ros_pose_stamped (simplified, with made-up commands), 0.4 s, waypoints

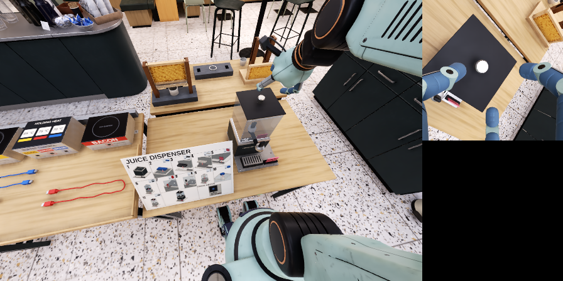R 386 -70 447, 56 -9 -83, 19 -95 23, 70, tips 0 -43 147, 37 22 147, -38 21 146. Base. Camera 40 197 739, 50 -10 -86, -19 -98 0
pose: {position: {x: 0.3860, y: -0.0695, z: 0.4473}, orientation: {x: 0.947, y: 0.128, z: 0.283, w: 0.085}}
gripper: {position: 0.0703}
thumb: {thumb_x: 0.0000, thumb_y: -0.0431, thumb_z: 0.1470}
index: {index_x: 0.0373, index_y: 0.0218, index_z: 0.1468}
middle: {middle_x: -0.0375, middle_y: 0.0211, middle_z: 0.1463}
base: {forward: 0.0000, left: 0.0000, turn_left: 0.000}

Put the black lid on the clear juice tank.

pose: {position: {x: 0.3870, y: -0.0697, z: 0.4490}, orientation: {x: 0.947, y: 0.126, z: 0.285, w: 0.084}}
gripper: {position: 0.0701}
thumb: {thumb_x: 0.0000, thumb_y: -0.0439, thumb_z: 0.1469}
index: {index_x: 0.0375, index_y: 0.0218, index_z: 0.1468}
middle: {middle_x: -0.0377, middle_y: 0.0211, middle_z: 0.1463}
